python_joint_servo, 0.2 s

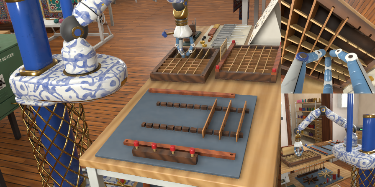R joints -48 50 12 85 -15 46 -25, 368 441 60, 2 -1 -100, 0 100 -1, 12, tips 0 -16 146, 11 7 146, -12 7 146. Torso joints 579. Base. Camera 871 -1140 671, -39 81 -44, 92 38 -12
arm.servo_j([-0.832, 0.872, 0.211, 1.481, -0.256, 0.810, -0.430])
arm.gripper.move(0.012)
arm.move_thumb(0.000, -0.016, 0.146)
arm.move_index(0.011, 0.007, 0.146)
arm.move_middle(-0.012, 0.007, 0.146)
torso.move(0.579)
base.move(0.000, 0.000, 0.000)

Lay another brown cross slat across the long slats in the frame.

arm.servo_j([-0.829, 0.866, 0.210, 1.486, -0.253, 0.811, -0.425])
arm.gripper.move(0.015)
arm.move_thumb(0.000, -0.016, 0.147)
arm.move_index(0.013, 0.007, 0.146)
arm.move_middle(-0.013, 0.007, 0.146)
